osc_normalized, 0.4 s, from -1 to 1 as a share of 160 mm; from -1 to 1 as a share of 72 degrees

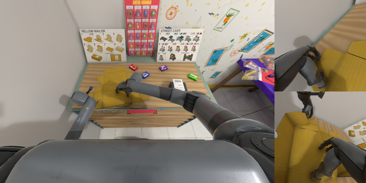R 505 123 26, -11 5 -99, 42 91 0, 55, tips 16 -3 123, 28 92 125, 6 44 69, -13 41 61. L 426 403 11, 9 -12 -99, -30 -95 9, 28, tips 17 -17 108, 27 -80 110, 6 -44 75, -13 -40 67. Base. Head 0 58. Camera 113 0 676, 53 0 -85, 0 -100 0

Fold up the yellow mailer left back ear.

[0.000, -0.004, 0.000, 0.000, 0.000, 0.000, 0.18, 0.000, -0.007, 0.000, 0.000, 0.007, -0.004, 0.000, -0.001, 0.016, 0.000, -0.006, 0.014, 0.001, -0.024, 0.093, -0.053, 0.018, -0.001, 0.79, 0.006, -0.033, -0.013, 0.004, 0.004, -0.008, 0.000, 0.000, -0.019, 0.000, 0.000, -0.019, 0.000, 0.000, 0.000, 0.000, 0.000]
